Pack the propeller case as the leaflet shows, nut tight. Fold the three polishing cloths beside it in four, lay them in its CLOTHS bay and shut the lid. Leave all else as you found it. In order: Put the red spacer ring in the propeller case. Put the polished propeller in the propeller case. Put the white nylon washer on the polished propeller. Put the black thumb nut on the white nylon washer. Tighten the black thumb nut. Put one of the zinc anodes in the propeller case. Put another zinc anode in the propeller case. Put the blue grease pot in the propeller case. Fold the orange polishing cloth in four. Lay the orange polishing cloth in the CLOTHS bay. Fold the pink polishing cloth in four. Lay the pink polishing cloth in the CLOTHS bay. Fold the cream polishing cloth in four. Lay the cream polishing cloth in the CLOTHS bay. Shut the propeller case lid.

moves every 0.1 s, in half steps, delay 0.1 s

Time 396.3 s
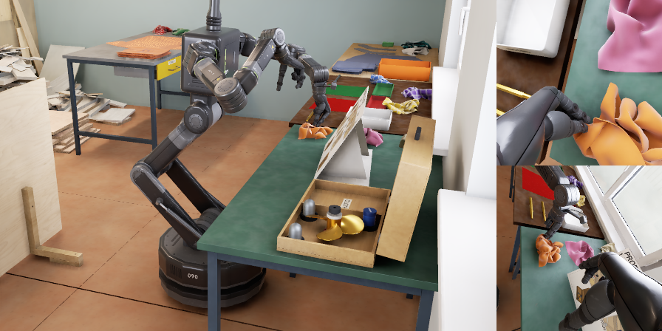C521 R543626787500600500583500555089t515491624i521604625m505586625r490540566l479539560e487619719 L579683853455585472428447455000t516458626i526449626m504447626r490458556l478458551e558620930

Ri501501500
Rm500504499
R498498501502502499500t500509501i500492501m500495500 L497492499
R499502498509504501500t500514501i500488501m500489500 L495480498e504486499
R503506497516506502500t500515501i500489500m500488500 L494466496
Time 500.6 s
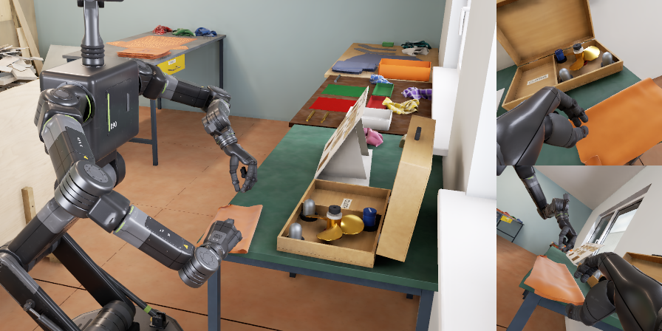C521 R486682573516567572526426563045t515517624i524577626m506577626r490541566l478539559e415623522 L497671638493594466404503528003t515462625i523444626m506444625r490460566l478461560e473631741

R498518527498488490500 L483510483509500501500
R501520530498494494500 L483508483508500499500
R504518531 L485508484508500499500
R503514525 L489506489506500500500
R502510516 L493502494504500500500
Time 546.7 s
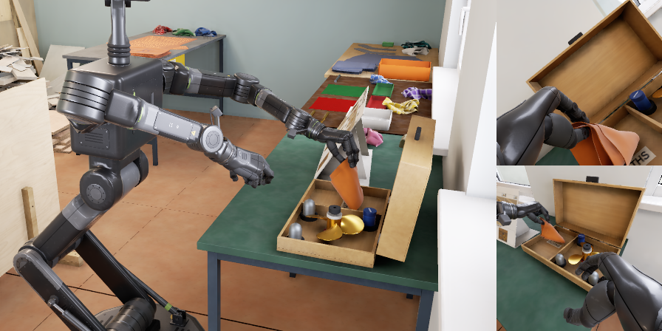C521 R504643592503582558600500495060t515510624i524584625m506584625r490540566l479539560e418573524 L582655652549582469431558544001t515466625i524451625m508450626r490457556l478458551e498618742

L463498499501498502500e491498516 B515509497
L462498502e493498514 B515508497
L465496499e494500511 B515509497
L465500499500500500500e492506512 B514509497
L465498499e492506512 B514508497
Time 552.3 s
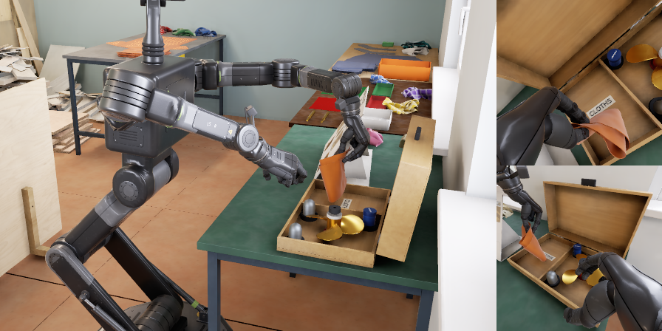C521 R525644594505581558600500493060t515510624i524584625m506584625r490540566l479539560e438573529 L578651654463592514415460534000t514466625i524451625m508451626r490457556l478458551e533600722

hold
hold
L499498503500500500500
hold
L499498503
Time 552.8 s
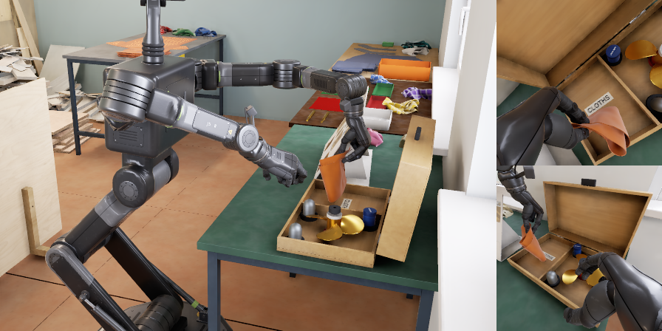C521 R525644594505581558600500493060t515510624i524584625m506584625r490540566l479539560e438573529 L577651654456588517417453532000t514466625i524451625m508451626r490457556l478458551e533600719

hold
hold
L500498504
hold
L500498504
hold
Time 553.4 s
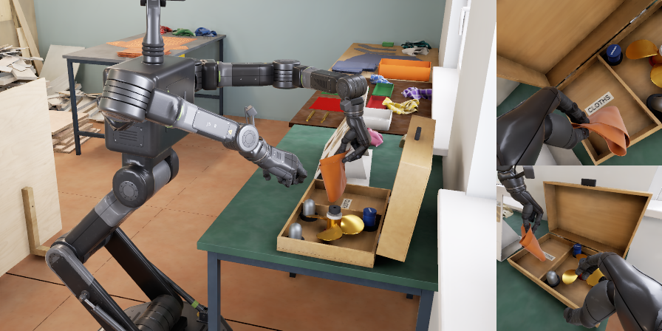C521 R525644594505581558600500493060t515510624i524584625m506584625r490540566l479539560e438573529 L578651655456588517417453532000t514466625i524451625m508451626r490457556l478458551e533600719

hold
hold
L493502503
L487506505
L481512507
L477514507
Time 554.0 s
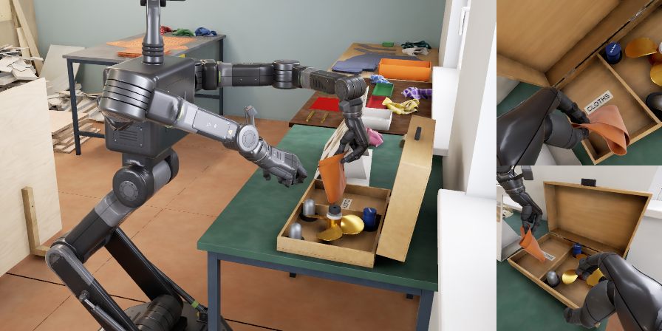C521 R525644594505581558600500493060t515510624i524584625m506584625r490540566l479539560e438573529 L576652655457588517417453532000t514466625i524451625m508451626r490457556l478458551e533600721

L475516508e500502515
L477516507
L487516505499500503500
L497516503
L508518499501500502500
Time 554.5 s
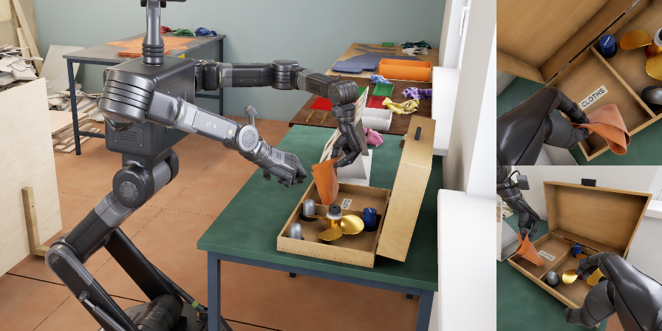C521 R525644594505581558600500493060t515510624i524584625m506584625r490540566l479539560e438573529 L572657656456588517418453532000t514466625i524451625m508451626r490457556l478458551e533601725

L516518498501500502500
L520520496501498502500
L522518496501498502500
L522520496501498502500
L522518496501500502500
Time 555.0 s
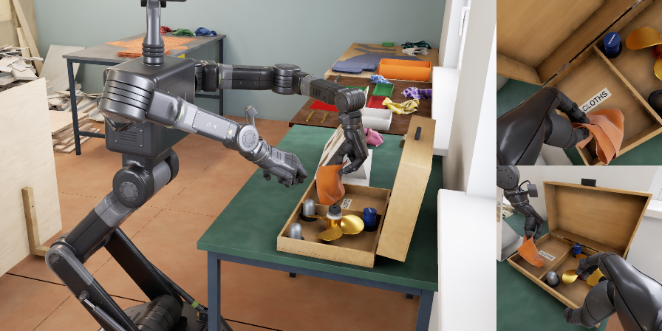C521 R525644594505581558600500493060t515510624i524584625m506584625r490540566l479539560e438573529 L577662656454587517419451531000t514466625i524451625m508451626r490457556l478458551e533604720

L520520496501500502500
L518520497501500502500
L518522497501498504500
L517524495501500504500
L517524495
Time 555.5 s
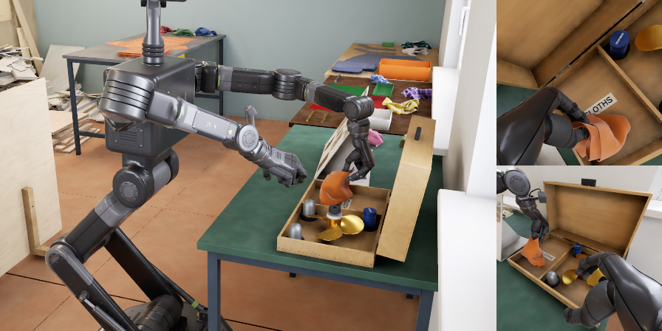C521 R525644594505581558600500493060t515510624i524584625m506584625r490540566l479539560e438573529 L582668654451585517420448529000t514466625i524451625m508451626r490457556l478458551e534607713

L516522498501500502500
L516522498501500504500
L516524498
L516524496501500502500
L516524496501500504500
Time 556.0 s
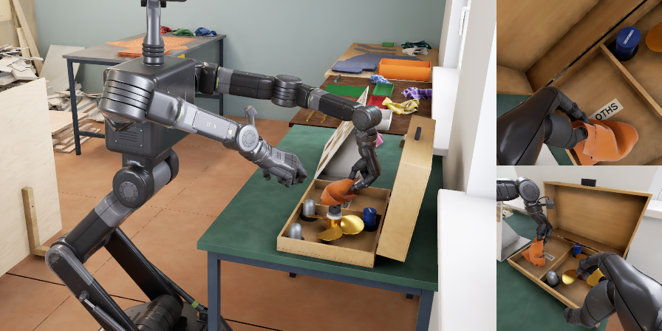C521 R525644594505581558600500493060t515510624i524584625m506584625r490540566l479539560e438573529 L586674653448584519422445529000t514466625i524451625m508451626r490457556l478458551e533611704

L516522496
L512520497501500502500
L510514498503500501500
L504510500
L500506500
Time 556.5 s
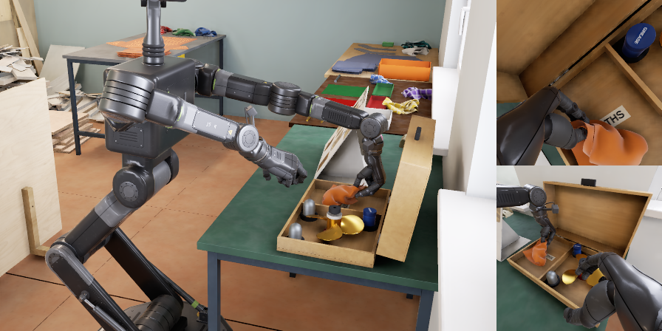C521 R525644594505581558600500493060t515510624i524584625m506584625r490540566l479539560e438573529 L590680652446582520423442528000t514466625i524451625m508451626r490457556l478458551e531613689

hold
hold
hold
Lm497508496
Lt501488496i499502499m498502497r500501502l500501501
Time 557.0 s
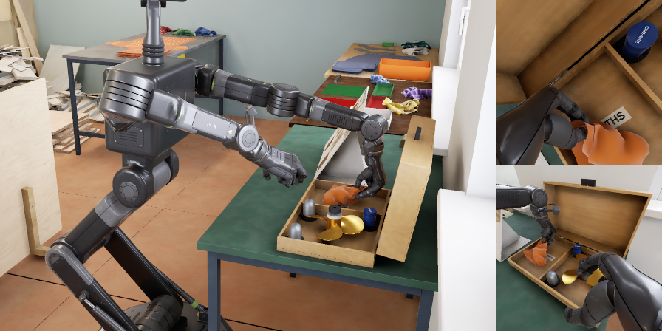C521 R525644594505581558600500493060t515510624i524584625m506584625r490540566l479539560e438573529 L590680652446582520423442528000t514466625i524451625m508451626r490457556l478458551e529614685

Lt501498498i500491501m499492499r500501504l501501503
Lt501505499i501484501m500485499r500504507l501503506
Lt501507500i500485500m500486500r500502508l501502507
Lt500508500m500490500
Lt500504500i499497499m500497500
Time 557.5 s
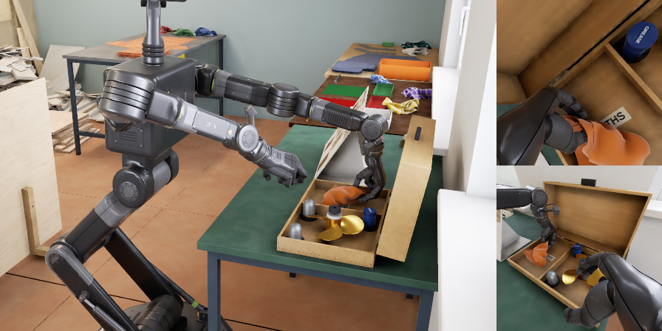C521 R525644594505581558600500493060t515510624i524584625m506584625r490540566l479539560e438573529 L590680652446582520423443528019t515470624i524436626m506436625r490460564l479461558e529614685

Lt500501500l500500501
Lr500500501
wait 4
L497496503
hold
hold
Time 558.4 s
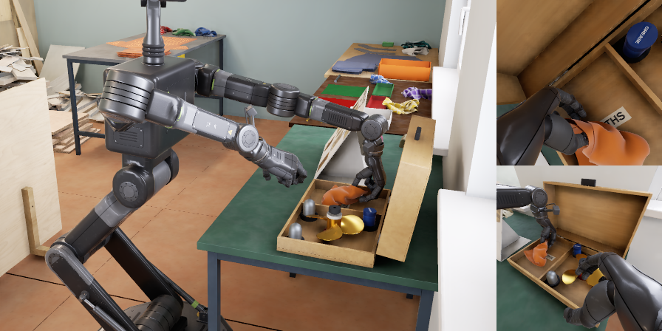C521 R525644594505581558600500493060t515510624i524584625m506584625r490540566l479539560e438573529 L590680652446582520423443528022t515472624i523435625m506435625r490460566l479461559e529614685

hold
L501488504497500497500
L506478504494500491500
L511466506494500485500
L510460505493500483500
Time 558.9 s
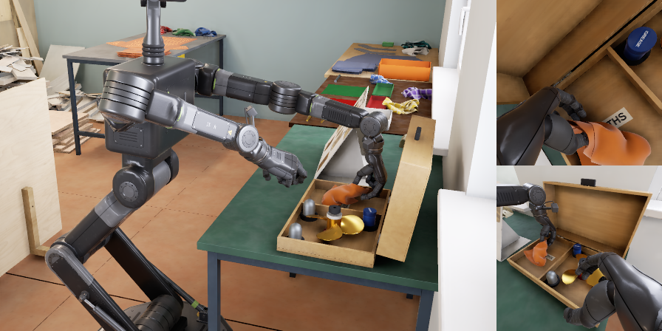C521 R525644594505581558600500493060t515510624i524584625m506584625r490540566l479539560e438573529 L591678652448583519422445529022t515472624i523435625m506435625r490460566l479461559e531613691

L507454506492502480500e512474575
L501454508489504478500e509472582
L495454510489506477500
L491456510488508475500
L484460513488510475500
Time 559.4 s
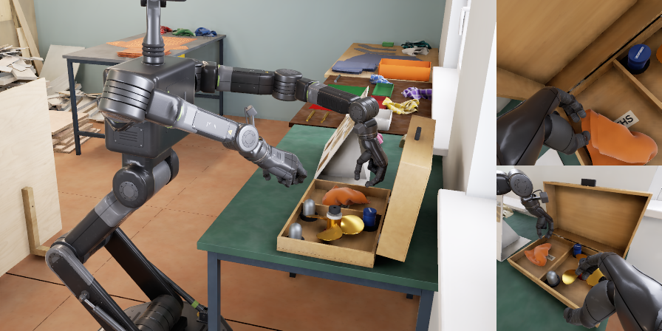C521 R525644594505581558600500493060t515510624i524584625m506584625r490540566l479539560e438573529 L593667653467593513414464535022t515472624i523435625m506435625r490460566l479461559e534607710

L477466518489512478500
L469474521490514480500
L464480523490516480500
L458486525489516483500
L458486525490516485500
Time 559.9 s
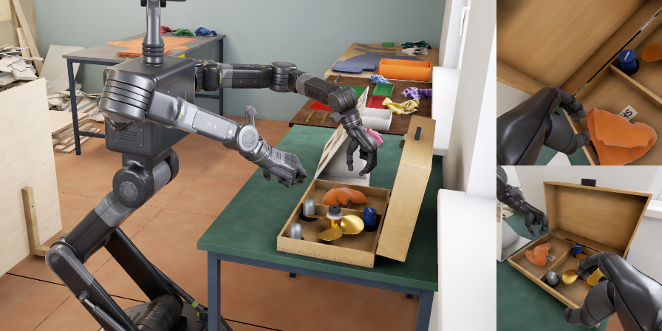C521 R525644594505581558600500493060t515510624i524584625m506584625r490540566l479539560e438573529 L587661657487599507414485548022t515472624i523435625m506435625r490460566l479461559e531605731

L462488524490514485500
L465488520490514487500
L472492515494510490500
L479492513495508493500e486494529
hold
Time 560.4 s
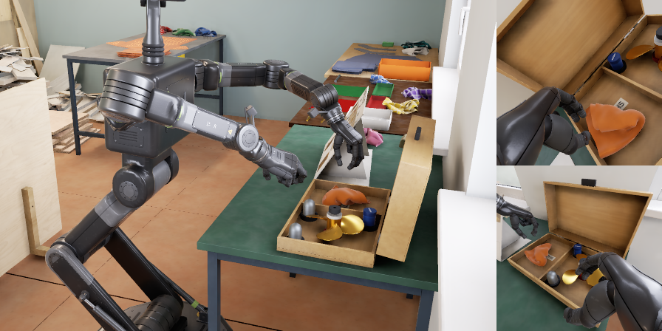C521 R525644594505581558600500493060t515510624i524584625m506584625r490540566l479539560e438573529 L579659662499600500418499558022t515472624i523435625m506435625r490460566l479461559e525606746

L495496504499502498500
hold
hold
hold
L498504501495498493500t500506500i500494500m500494500
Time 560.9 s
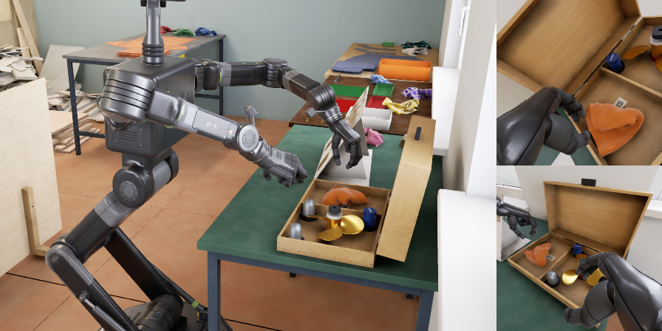C521 R525644594505581558600500493060t515510624i524584625m506584625r490540566l479539560e438573529 L579658662500600500419500559022t515472624i523435625m506435625r490460566l479461559e524605748

L496510500490498487500t500507500i500493500m500493500
L492516501485498478500
L491520499481496473500
L489524500480496471500
L490524497479496469500
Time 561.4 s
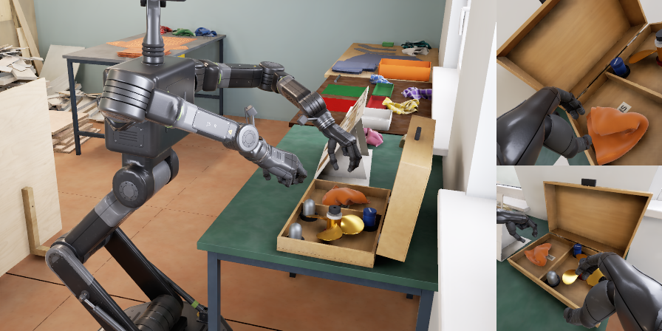C521 R525644594505581558600500493060t515510624i524584625m506584625r490540566l479539560e438573529 L578662662513599491419516557035t515478624i523428625m506428625r490460566l479461559e521609753

L490524497479496469500
L490524497480498471500
L490526497481498473500
L493526498483498474500
L495528498489498483500
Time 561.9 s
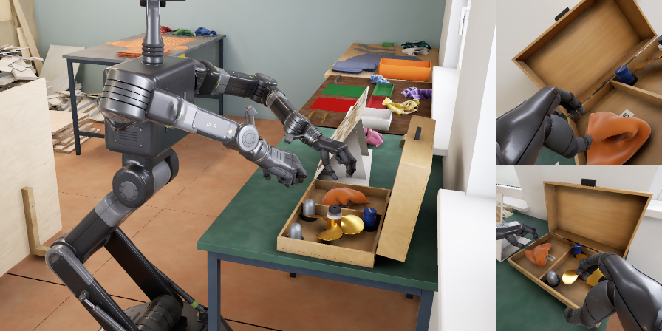C521 R525644594505581558600500493060t515510624i524584625m506584625r490540566l479539560e438573529 L577669661539588474426547548036t515479624i523428625m506428625r490460566l479461559e515622758

L497528499494498491500
L499530498e498516494
L502530499
L505526496
L506522493
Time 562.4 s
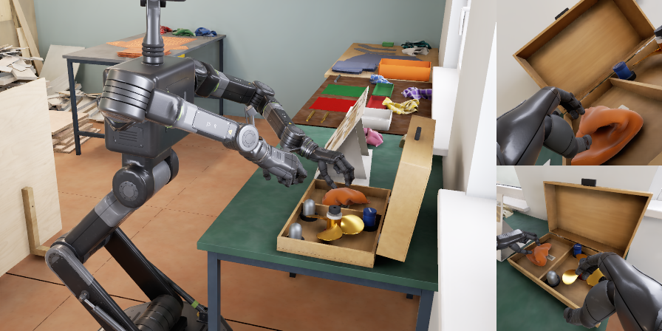C521 R525644594505581558600500493060t515510624i524584625m506584625r490540566l479539560e438573529 L577675660544585471428553546036t515479624i523428625m506428625r490460566l479461559e512630758

L508514488
L512506487
L512502487
L509500490
hold
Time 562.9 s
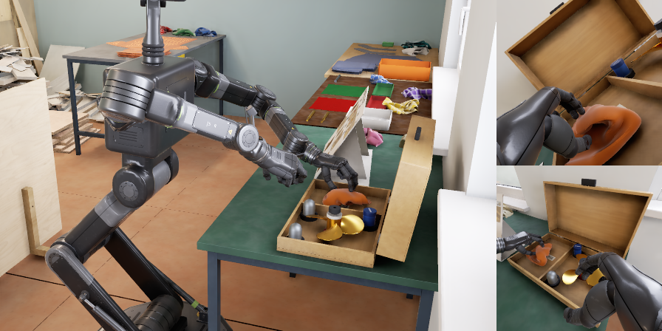C521 R525644594505581558600500493060t515510624i524584625m506584625r490540566l479539560e438573529 L580679657544585471428553546036t515479624i523428625m506428625r490460566l479461559e513633754

L500498500
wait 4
L499498498
hold
hold
hold
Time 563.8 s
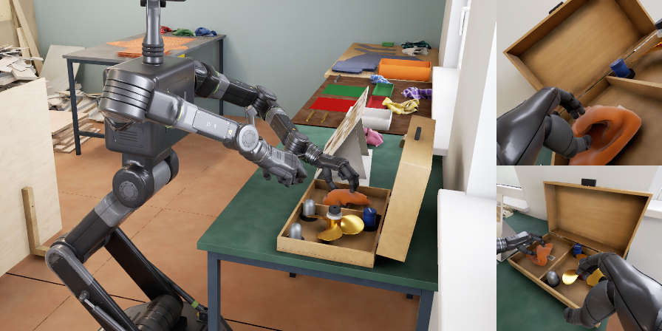C521 R525644594505581558600500493060t515510624i524584625m506584625r490540566l479539560e438573529 L581679656544585471428553546036t515479624i523428625m506428625r490460566l479461559e514633753

L503496497t500498500m500501500
L507494491t500495499i500501500m500502499r500500498l500500499
L508492488r500500497l501499498
L506492489m500501500l501500497
L504490494t500498500i500501500r500500497
L502488495l500500498
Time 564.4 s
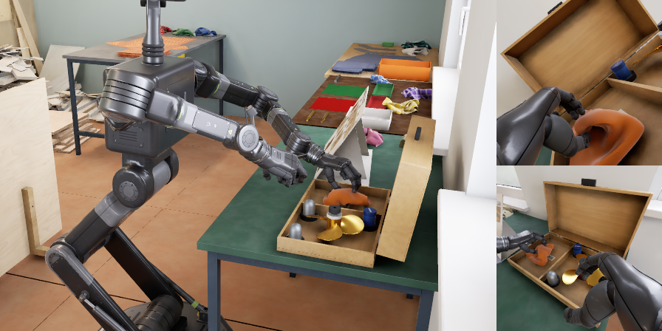C521 R525644594505581558600500493060t515510624i524584625m506584625r490540566l479539560e438573529 L582679654544585471428553546030t515474623i523429625m506429624r490460564l479461557e515633751

L499488498m500501500r500499498
L497490499t500499500i500501500l500499499
L496490501t500499500m500502500r500499499
Lt500498500i500504500m500504500r500501505l500501504
L498494501t500498501i500509501m500509501
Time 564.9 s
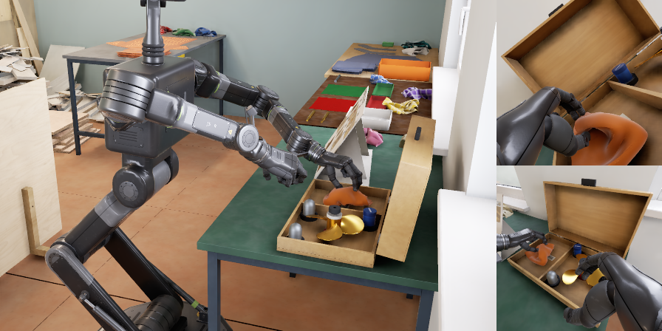C521 R525644594505581558600500493060t515510624i524584625m506584625r490540566l479539560e438573529 L583677653544585471428553546027t515473624i523430625m506430625r490459561l479460555e516632751

Li500509500m500504500
L498498501t500498501i500505500m500505500
L498498501t500496500i500503500m500503500
L499494496501500504500t500498499i500502499m500502499
L500486494505502507500t500496498i500504499m500503499r500499498l500499498
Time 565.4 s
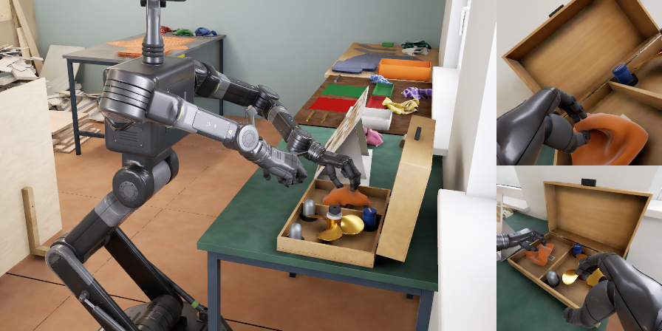C521 R525644594505581558600500493060t515510624i524584625m506584625r490540566l479539560e438573529 L583676653544585471428553546016t515470625i523439626m506438625r490460566l479461559e516632751

L502480488508502510500t500496499i500504499m500503499r500500497l501499498
L501478487509502512500l501500497
L502476484510502513500r500500497l500500498
L500476485510502513500
L502478484510502515500l500499499
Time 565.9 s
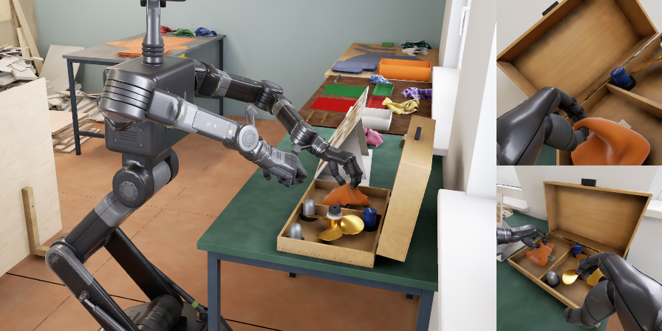C521 R525644594505581558600500493060t515510624i524584625m506584625r490540566l479539560e438573529 L583673651536590476425544550007t515465623i523443625m506442624r490460563l479461557e520625748

L502482484510502515500t500499500i500501500r500499499l500499499
L503484481511502517500
L504488483511502517500
L505490481513502516500t500501500
L508494482514502518500r500500501l501500501
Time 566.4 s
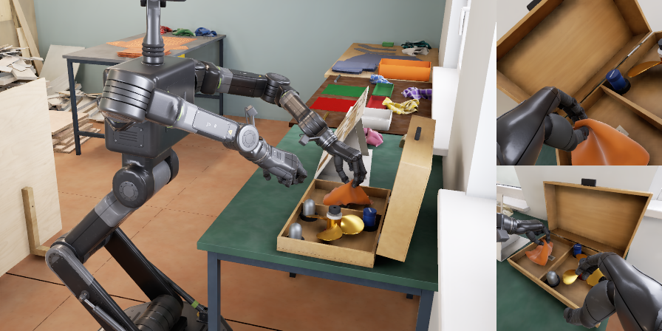C521 R525644594505581558600500493060t515510624i524584625m506584625r490540566l479539560e438573529 L583669646523596484421528554006t515465624i523444625m506442624r490459561l478460555e526617741

L507496480514502518500l501501501e520470458
L507496480512502519500i500499501m500500501r500500502l501501502e519470456
L507496480512502519500
L507500480514502518500t500501500
L507504480514502518500r500500501l500500501
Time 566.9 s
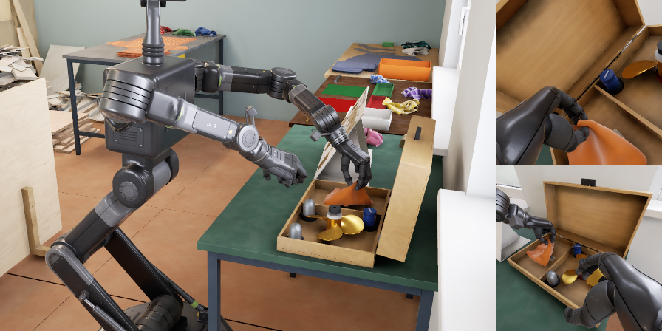C521 R525644594505581558600500493060t515510624i524584625m506584625r490540566l479539560e438573529 L585669642509599494419511558008t515466624i523443625m506442625r490459563l479461557e531610731

L505508481513502516500i500501500
L508510482513500516500
L508512482513500516500
L508512482510500515500
L504510483510500513500
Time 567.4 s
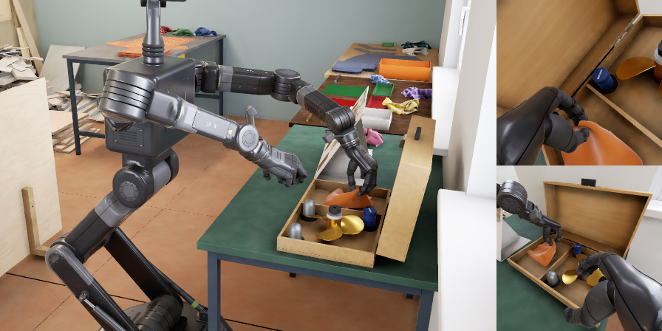C521 R525644594505581558600500493060t515510624i524584625m506584625r490540566l479539560e438573529 L587671637491599506420489559009t515467624i523444626m506442625r491459564l479461558e533609717

L502508488508500510500
L502504493505500507500r500500501
L501500497
hold
hold
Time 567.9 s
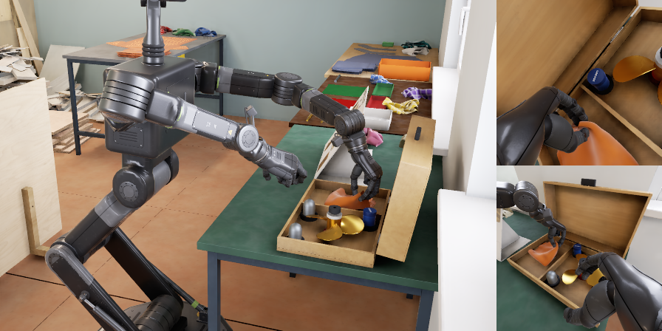C521 R525644594505581558600500493060t515510624i524584625m506584625r490540566l479539560e438573529 L587674634483598512421479558009t515467624i523444626m506442625r491459565l479461558e534610708

hold
hold
hold
L499498503
L500498504
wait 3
L500500500501498502500
L501504497503498503500
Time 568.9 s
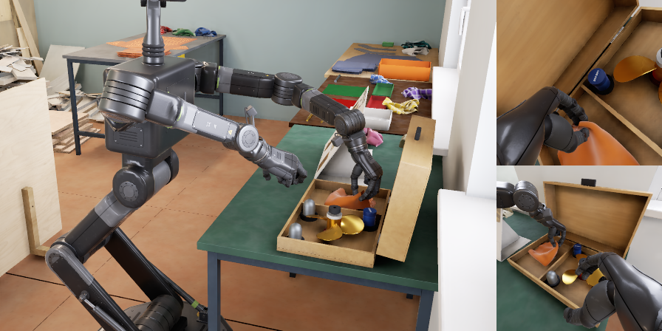C521 R525644594505581558600500493060t515510624i524584625m506584625r490540566l479539560e438573529 L588673634483598512421479558009t515467624i523444626m506442625r491459565l479461558e534610708

L502506495503498503500
L502508495503498503500
L503508497501498504500
L502508495501498504500
L503508497501496504500
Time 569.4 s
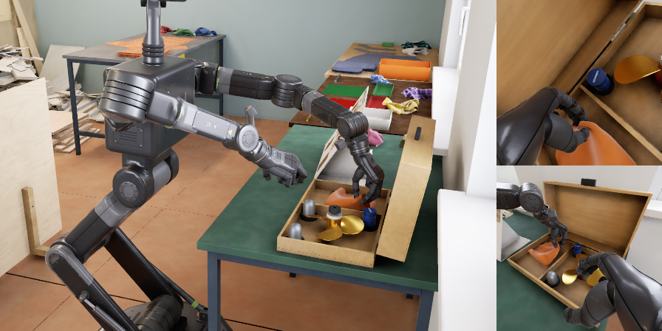C521 R525644594505581558600500493060t515510624i524584625m506584625r490540566l479539560e438573529 L588675633480597514421476556009t515467624i523444626m506442625r491459565l479461558e533611704

L500508496503496503500
L501510497503496503500
L503510497503498503500
L503510497501496504500
L501508497
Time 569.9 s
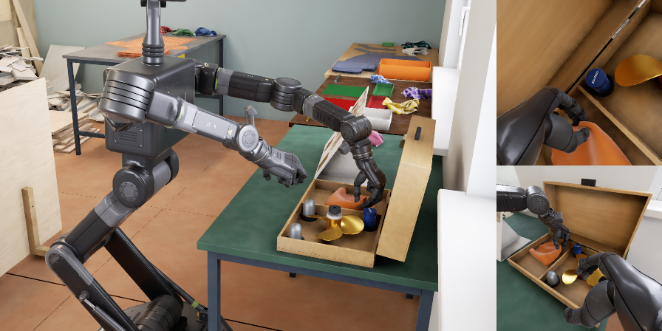C521 R525644594505581558600500493060t515510624i524584625m506584625r490540566l479539560e438573529 L589678632477596516420472553009t515467624i523444626m506442625r491459565l479461558e532613698

L499508498501496502500
L502508499
L502508499501496502500
L502508499501496502500
L502506499
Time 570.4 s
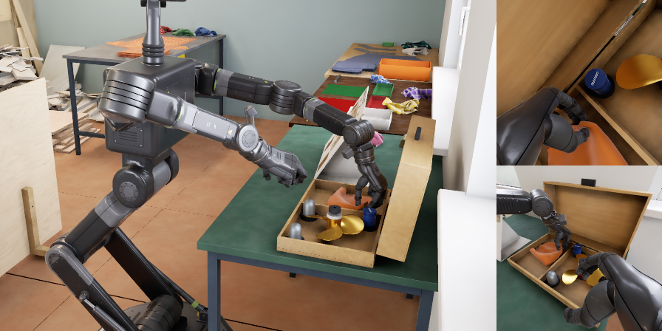C521 R525644594505581558600500493060t515510624i524584625m506584625r490540566l479539560e438573529 L590681631474595516419470550009t515467624i523444626m506442625r491459565l479461558e531614694

L501504502
L499500503500500500500
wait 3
Li500499500l500500501
Lt500502501i500496500m500497500
Lt500504501i500492500m500494500r499501501l500500501
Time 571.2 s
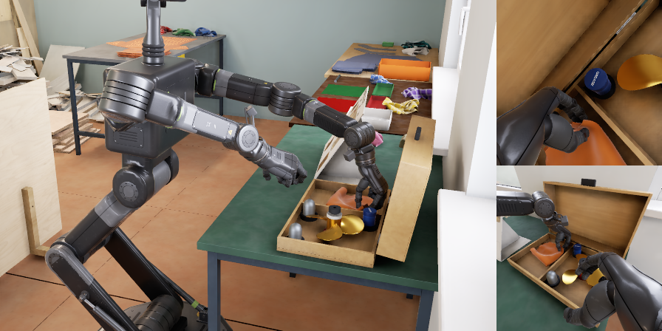C521 R525644594505581558600500493060t515510624i524584625m506584625r490540566l479539560e438573529 L590682630473595516419469549009t515467624i523444626m506442625r491459565l479461558e531615692

Lt500505501i500492500m500493500l500500501
hold
Lt500502500
hold
hold
hold
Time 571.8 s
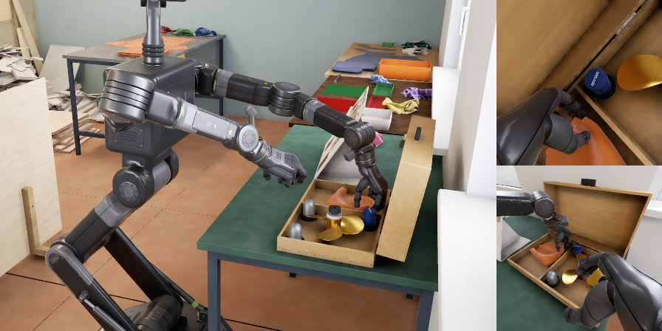C521 R525644594505581558600500493060t515510624i524584625m506584625r490540566l479539560e438573529 L590682630473595516419469549022t515472625i523435626m506434625r490460566l478461559e531615692

hold
L502488499498500494500
L504478499494500490500
L503464501490500485500e511478545
L500458506488500481500
L497452510488500481500
L493454514489500483500
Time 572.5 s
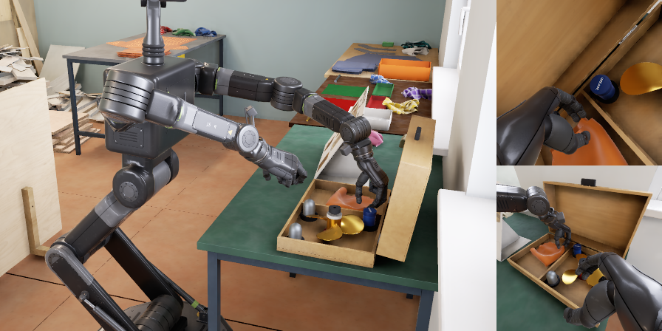C521 R525644594505581558600500493060t515510624i524584625m506584625r490540566l479539560e438573529 L591676630483598511416480551022t515472625i523435626m506434625r490460566l478461559e533611700

L486458519490500487500
L481462523494500490500
L476464527495500493500
L474466527496500495500
L473468530497500497500
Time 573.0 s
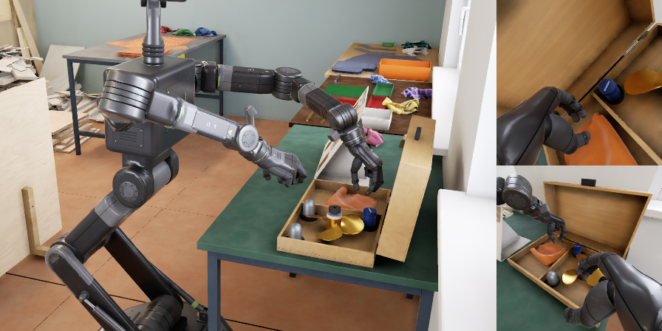C521 R525644594505581558600500493060t515510624i524584625m506584625r490540566l479539560e438573529 L588666634494600504415493552022t515472625i523435626m506434625r490460566l478461559e534606715

L474466527499500496500e495478541
L474466527499500496500e494476539
L472468528497500497500
L472470528497500497500
L472470528495498498500
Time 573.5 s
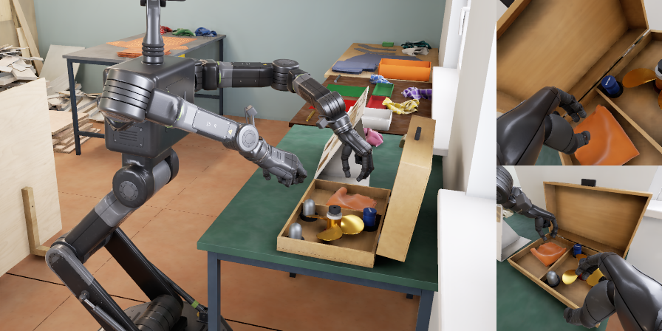C521 R525644594505581558600500493060t515510624i524584625m506584625r490540566l479539560e438573529 L582659640498600501414498552022t515472625i523435626m506434625r490460566l478461559e532601726

L468476528493498503500
L467480530488496507500
L464482529484496508500
L462484530484496508500
L462486530484496508500
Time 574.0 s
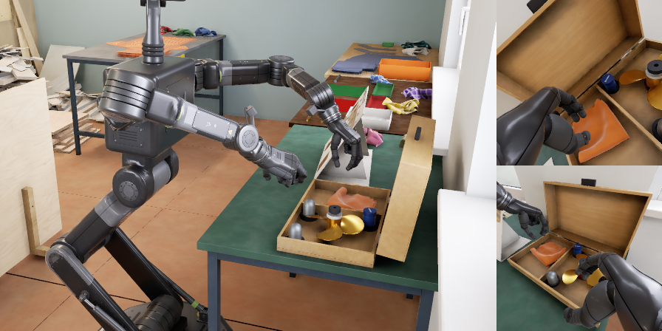C521 R525644594505581558600500493060t515510624i524584625m506584625r490540566l479539560e438573529 L574653647496600493413500549022t515472625i523435626m506434625r490460566l478461559e529601738

L464486529482496509500
L462488530483496511500
L462488530483496511500e473498547
L465488527484496508500
L468488523486496508500
